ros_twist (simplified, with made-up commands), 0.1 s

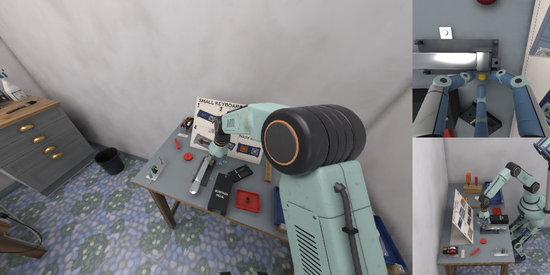R 520 167 41, 5 13 -99, 65 -76 -7, 25, tips 0 -21 146, 18 11 146, -17 10 146. Base. Camera 60 210 617, 75 0 -66, 0 -100 0

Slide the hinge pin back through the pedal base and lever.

twist: {linear: {x: -0.009, y: -0.021, z: 0.020}, angular: {x: 0.00, y: 0.00, z: 0.00}}
gripper: {position: 0.025}
thumb: {thumb_x: 0.000, thumb_y: 0.000, thumb_z: 0.000}
index: {index_x: -0.006, index_y: -0.011, index_z: 0.011}
middle: {middle_x: 0.000, middle_y: 0.000, middle_z: 0.000}
cmd_vel: {linear: {x: 0.000, y: 0.000}, angular: {z: 0.00}}
